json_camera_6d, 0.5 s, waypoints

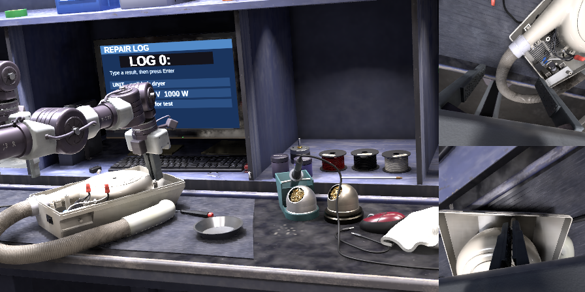R -158 89 1869, 19 91 36, 79 8 -61, 5. L -480 59 1720, 9 97 24, 92 1 -38, 104. Camera 1507, -10 -97 -24
{"right": {"position": [-0.158, 0.089, 1.869], "rotation": [0.589, -0.398, 0.703, 0.786, 0.079, -0.613], "gripper": 0.005}, "left": {"position": [-0.480, 0.059, 1.720], "rotation": [0.373, -0.259, 0.891, 0.923, 0.008, -0.384], "gripper": 0.104}}

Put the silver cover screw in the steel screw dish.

{"right": {"position": [-0.158, 0.054, 1.856], "rotation": [0.584, -0.394, 0.710, 0.790, 0.077, -0.608], "gripper": 0.000}, "left": {"position": [-0.480, 0.059, 1.720], "rotation": [0.373, -0.259, 0.891, 0.923, 0.007, -0.384], "gripper": 0.104}}
